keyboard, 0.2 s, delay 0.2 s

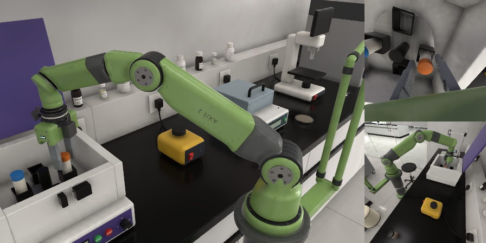R -318 492 691, 0 100 0, 30 0 95, 44. Camera 654, 0 47 88, 100 0 0

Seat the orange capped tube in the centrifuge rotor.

> d6 r36 s2
